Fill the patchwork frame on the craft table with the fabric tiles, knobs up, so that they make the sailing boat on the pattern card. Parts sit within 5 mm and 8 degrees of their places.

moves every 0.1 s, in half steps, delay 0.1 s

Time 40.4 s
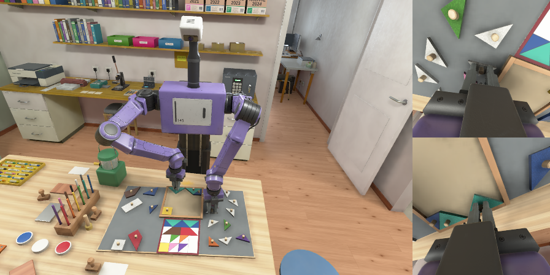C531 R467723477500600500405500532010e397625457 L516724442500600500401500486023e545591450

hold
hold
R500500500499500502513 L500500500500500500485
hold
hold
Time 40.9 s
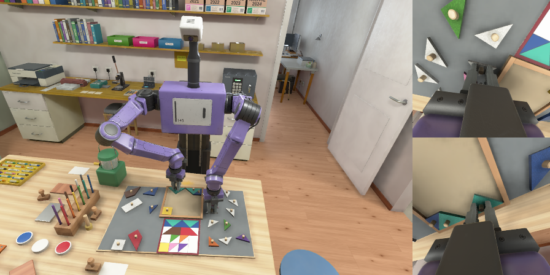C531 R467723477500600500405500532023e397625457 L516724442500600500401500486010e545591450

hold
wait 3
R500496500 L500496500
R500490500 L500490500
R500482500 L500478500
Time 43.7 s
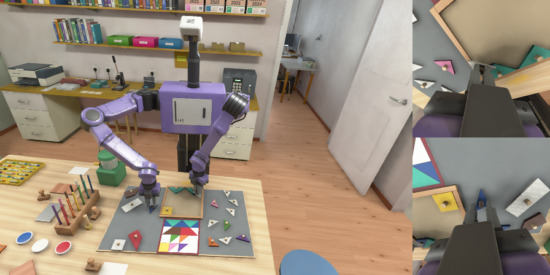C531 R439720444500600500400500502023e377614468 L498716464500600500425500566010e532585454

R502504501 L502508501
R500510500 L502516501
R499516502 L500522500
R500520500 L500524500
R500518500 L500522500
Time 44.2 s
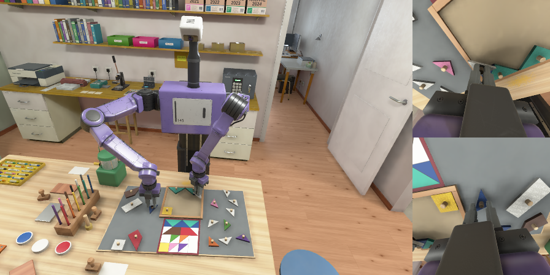C531 R439722444500600500400500502023e378615468 L498719464500600500425500566010e531588453

R500514500 L500520500
R500510500 L502516501
L503512503
R500504500 L503508503
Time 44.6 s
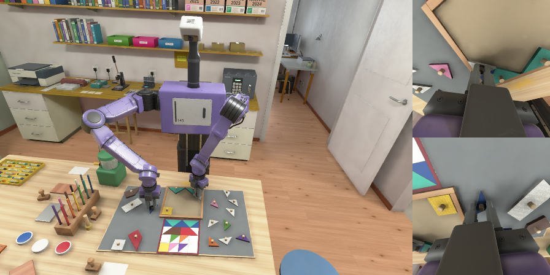C531 R439724444500600500400500502023e379616467 L498722464500600500425500566010e530590453

L502506501
L502504501
hold
hold
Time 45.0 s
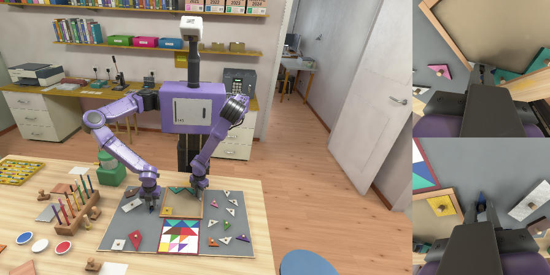C531 R439724444500600500400500502023e379616467 L498723465500600500425500566010e530591453

hold
R500498500500500500485 L500502500500500500513
hold
hold
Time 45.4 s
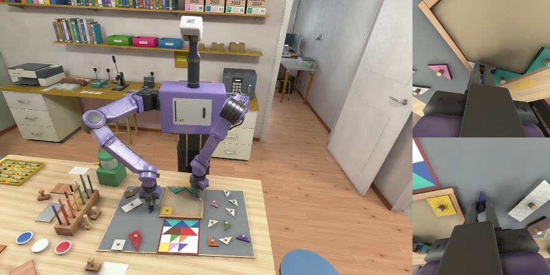C531 R439724444500600500400500502010e379616467 L498723465500600500425500566019e530591453

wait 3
L500498500
R500498500 L500496500
R502490501 L500490500
R502478501 L500482500
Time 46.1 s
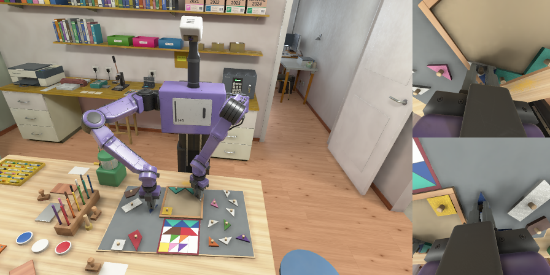C531 R439724444500600500400500502010e378616467 L498723465500600500425500566023e530591453

R502468504500498500500e486484509 L503472497
R505460510500490500500e485482511 L505464488
R514458520500476500500e491486508 L514464472
R525464535500456500500 L522468450
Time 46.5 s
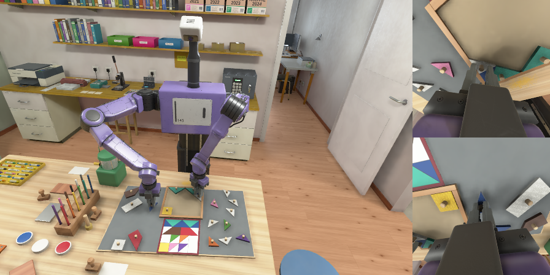C531 R440719445500600500400500499010e376613469 L499718464500600500425500566023e532586454

R538474554502432501500 L535478424e570490492
R550482573502408501500 L545488393e588508487
R558492585502392501500 L554500377e600530483
R561500591500386500500 L558512370e593540485
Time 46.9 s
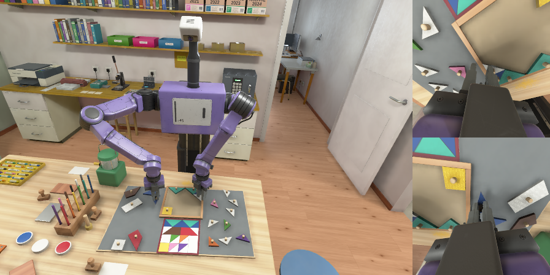C531 R446714454500600500409500460010e379612467 L504715450500600500425500566023e546586452

R558506585500394500500 L554518380e580550487
R551508576501408498500 L547522395e560550492
R539508558501428498500 L537522418e542544494
R528508543500448500500 L529518440e522534496
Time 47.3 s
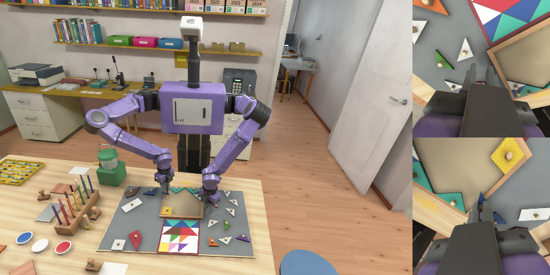C531 R456715468500600500447500415010e386614461 L513717431500600501425499566023e557594450

R518506529500466500500 L517512462e513520498
R510504516500480500500 L508508478e504512498
L504504490e503504500
R502500504 L501502496e503504500
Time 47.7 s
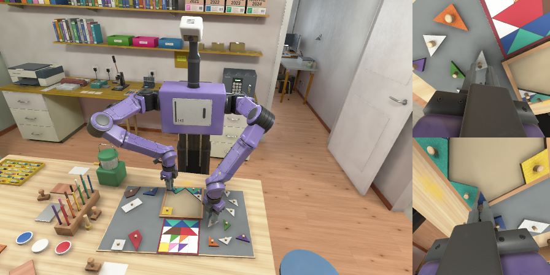C531 R459716473500600500465500406010e389616460 L516720424500600501425499566023e559597450

hold
hold
hold
R500506500 L500504500
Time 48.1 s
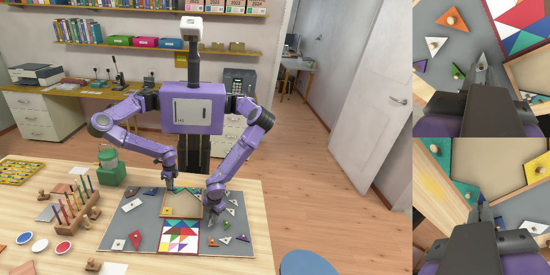C531 R459716473500600500466500406010e390616460 L516720424500600500425500566023e559598450

R500514500 L499510502
R500522500 L499516502
R500526500 L500518500
R500524500500498500500 L501518498
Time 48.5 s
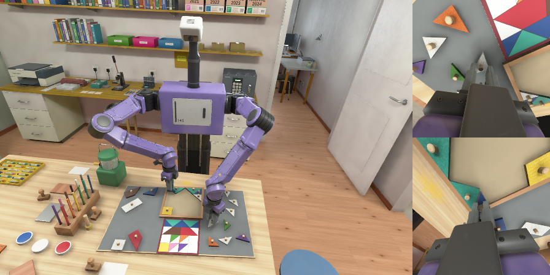C531 R459719473500600500466500406010e390617459 L516722424500600500425500566023e559599449

R500520500 L500516500
R499516502
R499512504 L500506500
R497508503
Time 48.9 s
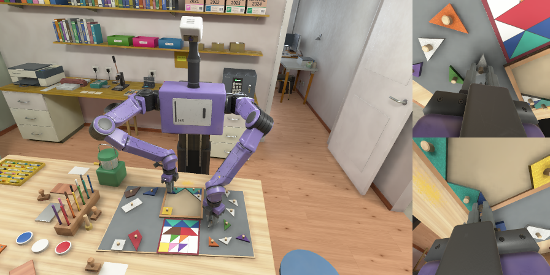C531 R459722473500600500467500406010e391619459 L516724424500600500425500566023e558601449

R497506503
R499504502
hold
hold
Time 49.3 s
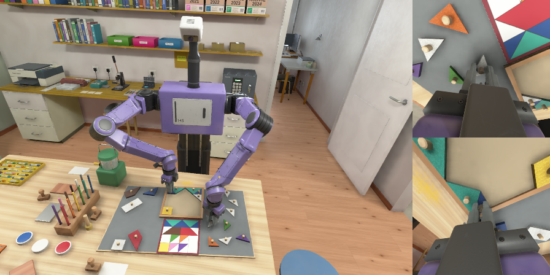C531 R459723473500600500467500406010e391620459 L516724424500600500425500566023e558601449

R500500500500500500513 L500500500500500500485
hold
hold
hold
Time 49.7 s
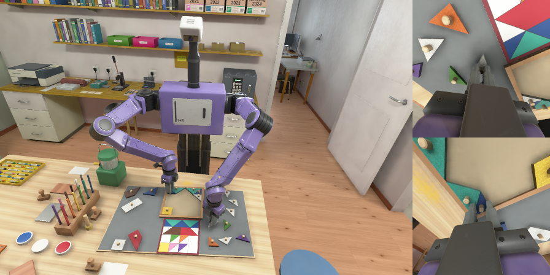C531 R459723473500600500467500406023e391620459 L516724424500600500425500566010e558601449

hold
L500500500500500500497
hold
R500498500 L500498500
R500494500 L500494500
R500486500 L500484500
R499476502 L499472502
R496468499500504500500 L493462505
R488464495500508500500e478476510 L484458512500498500500
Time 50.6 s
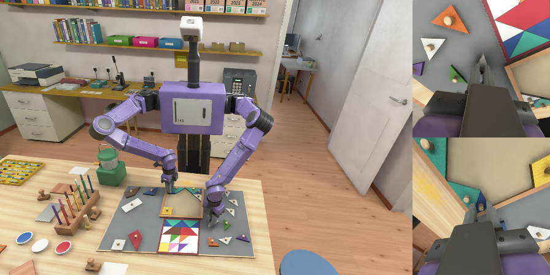C531 R458721473500600500467500406023e391618459 L516722424500600500425500566010e558599449

R473466485500516500500e462476520 L466460524500496500500e483466504
R457472479500524500500e448476532 L446468541500494500500e468468504
R437480466500536500500e434476546 L420478558500494500500e441474501
R421488457500546500500e426476557 L400484572500492500500e415476503
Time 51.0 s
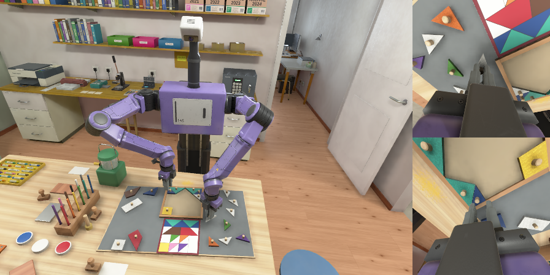C531 R454715471500600500457500410023e383613464 L510715428500600500423500564010e554592450

R406494447500554500500e420480571 L381492585500490500500e394484506
R397498442500560500500e423484576 L372496592500488500500
R392502441500562500500e429488579 L365500597500488500500
R392506441500564500500e440492575 L366502598500488500500e388510522
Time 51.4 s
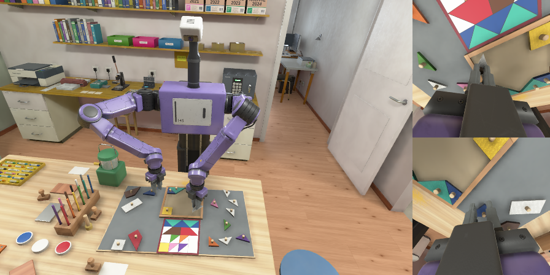C531 R438714462500600500432500427023e369610476 L491714442500600500420500560010e535590452

R399512446500560500500e453498566 L373506594502490501500e412532516
R406518450500554503500e465502552 L384508584502490501500e441552507
R421522457500546503500 L402508573502492501500e463564500
R437522463500538503500 L420508558500492500500e474562499
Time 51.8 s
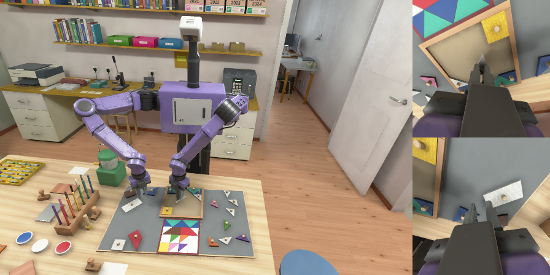C531 R423716454501600500413501451023e363610484 L472715456500600500417500555010e524594454

R454520473500528500500 L442506542499494502500e482550500
R468516482500520500500 L458506530e489536501
R481510489 L476504519e496530499
R490504494500506500500 L486502509e503524497
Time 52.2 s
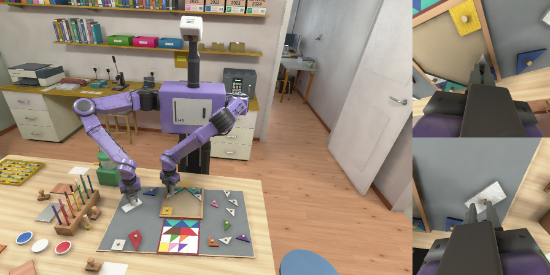C531 R414719449500600500405500468023e362611487 L460716464500600500415500552010e520603454

hold
R498500499
hold
hold
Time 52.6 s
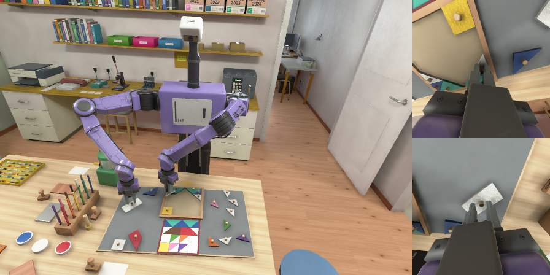C531 R413720448500600500404500471023e361611488 L459716465500600500415500552010e521606453

R500506500 L500508500500498500500
R500512500 L502514501e505520497
R500518500 L502522501e508532494
R500520500 L503524500e511536496
R501518498 L501524498e511534496
